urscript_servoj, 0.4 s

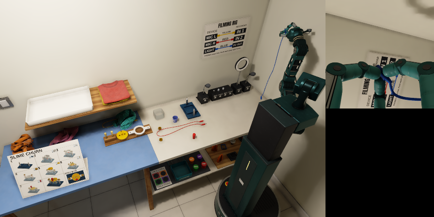R joints -55 91 91 8 -63 -163, 370 530 1499, 26 95 -18, -30 -9 -95, 8, tips 0 -8 135, 13 7 136, -13 7 137. Torso joints 536. Base. Camera -987 -592 2196, 26 69 -68, 93 -37 -2
servoj([-0.9665, 1.5828, 1.5859, 0.1433, -1.1012, -2.8379])
rq_move(241)
set_thumb([0.000, -0.008, 0.135])
set_index([0.013, 0.007, 0.136])
set_middle([-0.013, 0.007, 0.137])
set_torso([0.536])
set_base([0.000, 0.000, 0.0000])

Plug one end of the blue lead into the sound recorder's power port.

servoj([-0.9700, 1.5725, 1.6032, 0.1355, -1.1036, -2.8288])
rq_move(255)
set_thumb([0.000, -0.007, 0.135])
set_index([0.007, 0.005, 0.132])
set_middle([-0.007, 0.005, 0.133])
